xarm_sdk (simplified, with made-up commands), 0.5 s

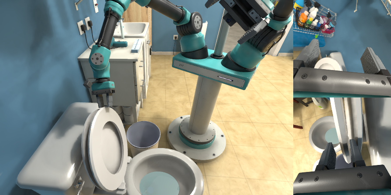R 738 -232 397, 40 46 -79, 56 -81 -19, 33. L 652 189 799, 98 -7 -18, 6 -80 60, 94. Camera 1040 284 868, -60 -52 -61, -64 77 -2
right.set_servo_cartesian([738.1, -232.1, 397.4, -166.3, -35.3, 26.6])
right.set_gripper_position(298)
left.set_servo_cartesian([652.4, 188.6, 798.9, 107.0, -51.1, 72.5])
left.set_gripper_position(850)

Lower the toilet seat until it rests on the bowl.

right.set_servo_cartesian([748.0, -220.5, 377.6, -166.4, -35.4, 26.6])
left.set_servo_cartesian([652.5, 188.6, 798.8, 107.0, -51.1, 72.5])
